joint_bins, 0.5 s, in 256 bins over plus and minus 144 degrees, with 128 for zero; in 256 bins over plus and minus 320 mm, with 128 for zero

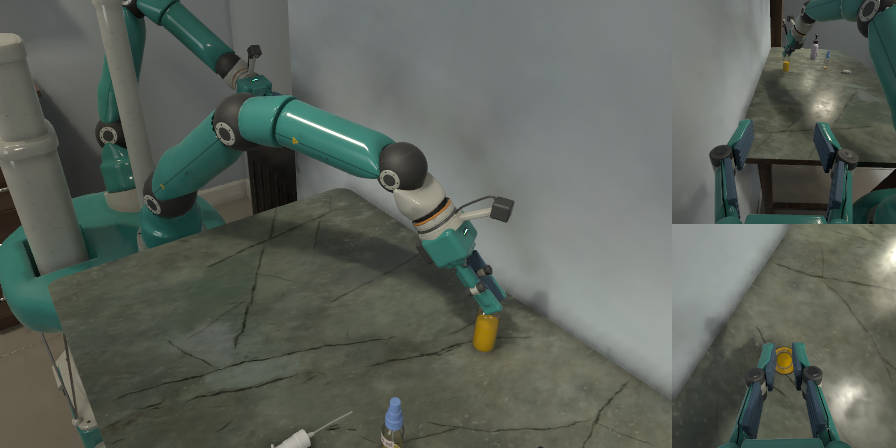R joints 66 25 55 -1 42 -10, 316 -840 95, 33 -55 -77, -86 -50 0, 18. L joints -38 18 125 98 42 45, 328 -192 182, 0 -98 -21, -100 0 0, 66. Torso joints 297. Camera -212 -1211 595, 48 70 -52, 82 -57 0

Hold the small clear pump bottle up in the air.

128 127 126 128 131 128 33 128 128 128 128 128 128 174 128
